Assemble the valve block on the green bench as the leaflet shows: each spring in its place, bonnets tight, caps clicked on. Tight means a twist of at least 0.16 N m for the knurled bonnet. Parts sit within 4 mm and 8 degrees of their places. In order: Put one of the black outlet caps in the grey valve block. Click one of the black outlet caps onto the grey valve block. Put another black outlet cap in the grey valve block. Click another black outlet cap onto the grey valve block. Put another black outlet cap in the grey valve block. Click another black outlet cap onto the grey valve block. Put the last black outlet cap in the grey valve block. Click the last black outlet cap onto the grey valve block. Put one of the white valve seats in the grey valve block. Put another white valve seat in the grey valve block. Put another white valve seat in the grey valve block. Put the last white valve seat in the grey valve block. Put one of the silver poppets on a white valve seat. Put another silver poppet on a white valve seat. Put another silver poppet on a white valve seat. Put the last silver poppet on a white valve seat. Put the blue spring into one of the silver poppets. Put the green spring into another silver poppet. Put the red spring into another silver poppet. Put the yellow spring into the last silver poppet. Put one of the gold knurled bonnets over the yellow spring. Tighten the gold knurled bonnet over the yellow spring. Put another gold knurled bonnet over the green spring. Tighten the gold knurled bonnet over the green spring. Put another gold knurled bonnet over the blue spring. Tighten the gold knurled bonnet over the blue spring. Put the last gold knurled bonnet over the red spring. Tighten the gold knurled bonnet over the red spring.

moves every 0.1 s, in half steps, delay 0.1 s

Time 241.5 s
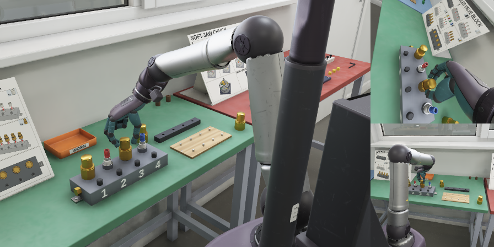C526 R461636494501600501404502472032t515523624i524570625m506570626r490540566l478539559e537550442

R504498502496366500500
R504498502498366500500e432572582
R504498502498366500500
R504500500498366498500
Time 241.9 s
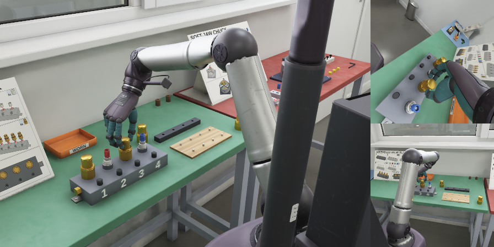C526 R461636494499600501453500412032t515523624i524570625m506570626r490540566l478539559e528560458

R504500500498392498500
R504498500498436498500
R504498500500474498500
R504498500
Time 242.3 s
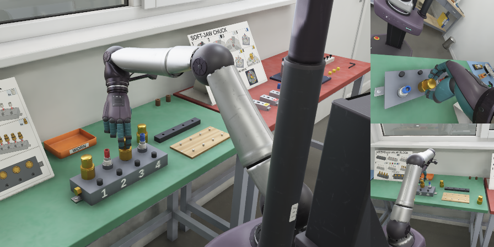C526 R461636494499600500516500401032t515523624i524570625m506570626r490540566l478539559e518570464

hold
hold
Rt500505500i500496500m500495500
R502498500500502500500
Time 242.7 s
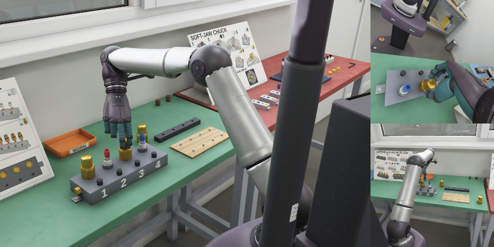C526 R461636494500600500519500402032t515523624i524570625m506570626r490540566l478539559e518570464

R502498500500506500500t500505500i500496500m500494500
R502498500500512500500t501500500i500496500m500494500
R504498498500524500500t500499500i499496500m500499499
R504498500500536500500t500503499i499500500m500498499
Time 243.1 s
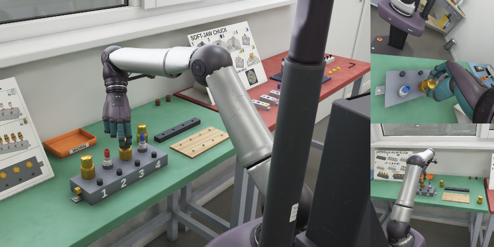C526 R461636494500600500515500401024t515526625i524565625m506565626r490540566l478539559e518570464

R504498500500560500500t501509498i499499499m500496498r500500499l501500499
R502498500500582502500t501511498i500498499m500495498r500500497l501500497
R502498498500606502500i500496499m500494498e552444456
R502498498500622502500t502510498r500500497l501500497
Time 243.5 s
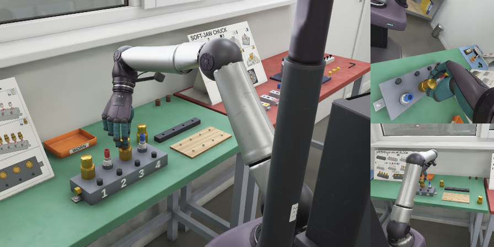C526 R461636494500600500478500402022t514528624i524565625m506565625r490540564l479539557e523566463

R502498500500632500500t502511497i499495499m500493498r500500497
R502498500500636500500t502512497l501501498
R502498500500638500500r500500497l500500498
R504498500502638502500l500500498
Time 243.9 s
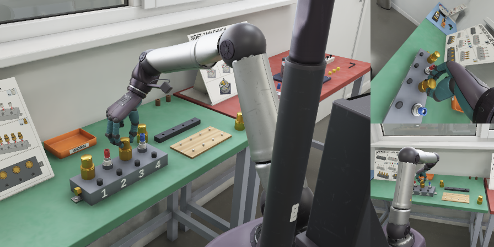C526 R461636494501600500422500437022t514528624i524564625m506564626r490540561l479540555e533555451

R504498500502632502500r500501497l500500498
R504498500502624500500
R504498500502610500500
R502498498502596500500r500501499l500501499
